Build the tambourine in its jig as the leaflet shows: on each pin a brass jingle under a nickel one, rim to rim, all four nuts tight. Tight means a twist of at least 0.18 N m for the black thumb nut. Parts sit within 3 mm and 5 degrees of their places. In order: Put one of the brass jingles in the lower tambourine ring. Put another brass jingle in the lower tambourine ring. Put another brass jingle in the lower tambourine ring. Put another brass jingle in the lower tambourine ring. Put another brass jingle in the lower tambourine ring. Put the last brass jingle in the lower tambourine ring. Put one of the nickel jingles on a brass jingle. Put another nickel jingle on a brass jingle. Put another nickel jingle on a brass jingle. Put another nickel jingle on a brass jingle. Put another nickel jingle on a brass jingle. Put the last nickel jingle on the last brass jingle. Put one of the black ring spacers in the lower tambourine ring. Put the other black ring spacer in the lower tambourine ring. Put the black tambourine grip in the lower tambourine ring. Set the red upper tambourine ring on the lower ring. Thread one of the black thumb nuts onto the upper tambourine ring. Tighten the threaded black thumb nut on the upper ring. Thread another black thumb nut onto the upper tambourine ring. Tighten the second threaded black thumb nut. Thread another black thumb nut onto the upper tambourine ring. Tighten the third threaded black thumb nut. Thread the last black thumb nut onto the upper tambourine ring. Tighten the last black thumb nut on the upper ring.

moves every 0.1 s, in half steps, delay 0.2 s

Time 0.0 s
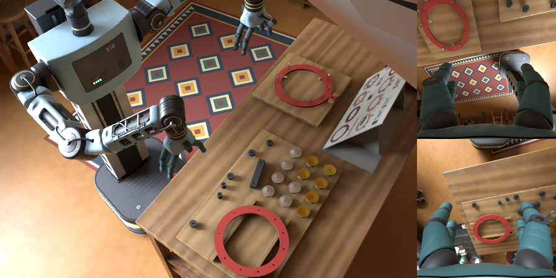C554 R461746411500600500574500567112t519434631i519566631m481566631r481434631e392720414 L522726516500600500425500433111t519566631i519434631m481434631r481566631e488694582

R502500502 L499504504
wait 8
R494502503 Lt500499500i500501500m500501500r500499500
R463500503e453508463 Lt500488500i500512500m500512500r500488500
R427500502e415510440
R397500502e389504426 L499500506t500489500i500511500m500511500r500489500
R379502499e373494426 Lt500489500i500511500m500511500r500489500
R375502501e364478433 Lt500489497i500511499m500511499r500489499
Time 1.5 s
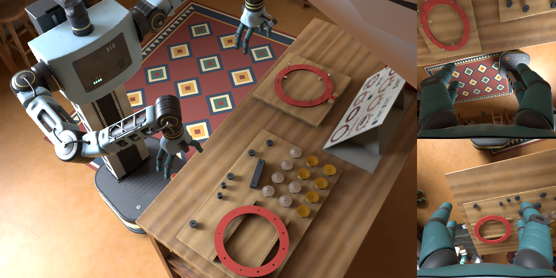C554 R457746411500600500575500567112t519434631i519566631m481566631r481434631e388721410 L522726516500600500425500433098t519556631i519442632m481442632r481557632e488693582

R372502503e357462442 Lt500489492i500511495m500511495r500489495
R374502503e351450453 Lt500485484i500512488m500512488r500488488
R374502503e347444467 Lt500485484i500516483m500516483r500484483e497482494
R372500503e347450481 Lt500488488i500514485m500514485r500486485
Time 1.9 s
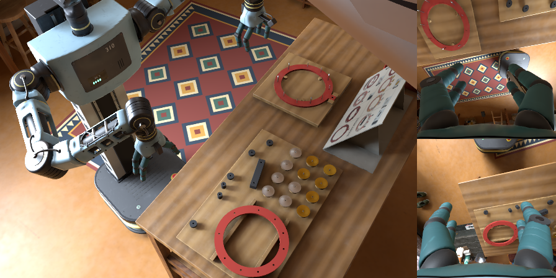C554 R438746411501600499574500567112t519434631i519566631m481566631r481434631e370719400 L522726516500600500426500433071t519543628i519455630m481455630r481545630e488694582

R372500503 Lt500491492i500510488m500510488r500490488
R372500503 Lt500498497i500508493m500508493r500492493
R374502503 Lt500498498i500502497m500502497r500498497
R376502503 Lt500499499i500503498m500503498r500498498
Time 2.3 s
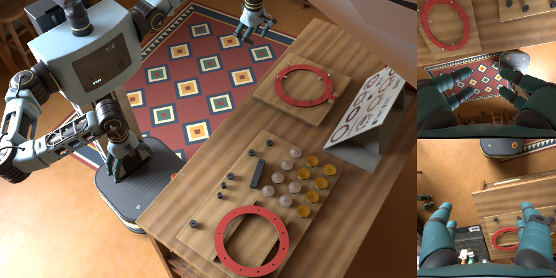C554 R419746410501600499574500567112t519434631i519566631m481566631r481434631e349711396 L522726516500600500426500433037t519526611i519472613m481472613r481528613e487694582

R382502504 Lr500498499
R413500504 Lt500494496i500509495m500509495r500491495
Lt500497499i500503498m500503498r500497498
Lt500501501i500499501m500499501r500501501
